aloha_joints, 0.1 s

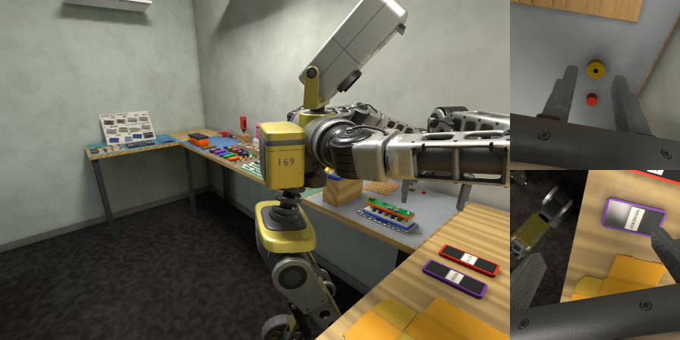R joints 106 56 -94 137 -77 90 -159, 293 -179 191, 0 0 -100, 86 -52 0, 110. L joints 94 23 -126 47 -62 69 140, 595 264 48, 0 0 -100, 83 55 0, 36. Torso joints 394. Base. Camera -208 -716 498, 8 94 -33, 99 -10 -4
[1.639, 0.410, -2.193, 0.814, -1.089, 1.198, 2.447, 0.33, 1.846, 0.983, -1.634, 2.390, -1.347, 1.577, -2.767, 1.00, 0.394, 0.000, 0.000, 0.000]

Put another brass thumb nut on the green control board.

[1.621, 0.404, -2.193, 0.792, -1.089, 1.189, 2.434, 0.33, 1.846, 0.982, -1.634, 2.390, -1.347, 1.578, -2.766, 1.00, 0.394, 0.000, 0.000, 0.000]
